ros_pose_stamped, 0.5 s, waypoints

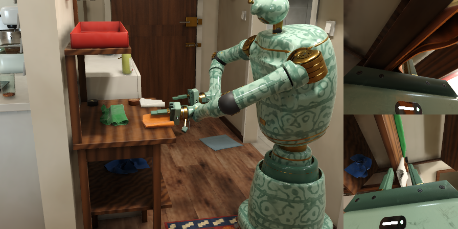R 499 -299 804, 100 2 -10, 10 -1 100, 40. L 637 -112 809, 100 -1 -1, 1 48 88, 18. Base. Camera 848 1419 1324, -18 -93 -31, -98 19 0
right_pose: {position: {x: 0.4985, y: -0.2992, z: 0.8035}, orientation: {x: 0.522, y: 0.525, z: 0.481, w: 0.470}}
right_gripper: {position: 0.0404}
left_pose: {position: {x: 0.6374, y: -0.1123, z: 0.8092}, orientation: {x: 0.363, y: 0.609, z: 0.357, w: 0.608}}
left_gripper: {position: 0.0176}
base: {forward: 0.0000, left: 0.0000, turn_left: 0.000}

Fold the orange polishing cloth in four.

left_pose: {position: {x: 0.6366, y: -0.1076, z: 0.8108}, orientation: {x: 0.225, y: 0.668, z: 0.223, w: 0.673}}
left_gripper: {position: 0.0240}
base: {forward: 0.0000, left: -0.0001, turn_left: 0.000}
